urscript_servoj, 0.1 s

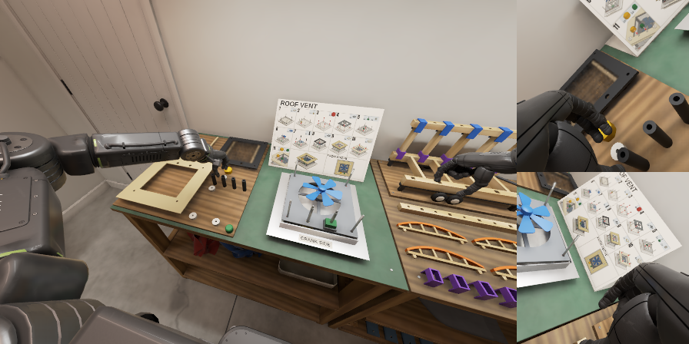R joints 105 73 -95 91 106 -64 -18, 541 -362 226, -1 0 -100, 82 58 0, 24, tips 13 14 105, 13 65 106, 5 37 62, -8 33 56, -18 32 50. L joints 104 62 -118 104 65 -44 48, 568 287 95, 1 0 -100, -99 13 0, 32, tips 13 -17 104, 20 -62 106, 5 -62 105, -9 -34 55, -18 -33 50. Torso joints 726. Base. Camera 134 21 542, 71 19 -68, 26 -97 0
servoj([1.8377, 1.2678, -1.6609, 1.5966, 1.8464, -1.1155, -0.3089]) # right
rq_move(178) # right
set_thumb([0.013, 0.014, 0.105]) # right
set_index([0.013, 0.065, 0.106]) # right
set_middle([0.005, 0.037, 0.062]) # right
set_ring([-0.008, 0.033, 0.056]) # right
set_little([-0.018, 0.032, 0.050]) # right
servoj([1.8148, 1.0772, -2.0543, 1.8076, 1.1341, -0.7744, 0.8294]) # left
rq_move(152) # left
set_thumb([0.013, -0.017, 0.104]) # left
set_index([0.020, -0.062, 0.106]) # left
set_middle([0.005, -0.062, 0.105]) # left
set_ring([-0.009, -0.034, 0.055]) # left
set_little([-0.018, -0.033, 0.050]) # left
set_torso([0.726])
set_base([0.000, 0.000, 0.0000])

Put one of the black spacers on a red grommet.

set_thumb([0.013, 0.013, 0.105]) # right
set_index([0.013, 0.064, 0.106]) # right
set_ring([-0.009, 0.034, 0.055]) # right
set_little([-0.018, 0.033, 0.050]) # right
servoj([1.8046, 1.0715, -2.0567, 1.8000, 1.1317, -0.7668, 0.8321]) # left
rq_move(155) # left
set_thumb([0.013, -0.018, 0.104]) # left
set_index([0.020, -0.060, 0.106]) # left
set_middle([0.005, -0.061, 0.105]) # left
set_ring([-0.009, -0.034, 0.054]) # left
set_base([0.000, 0.000, 0.0001])
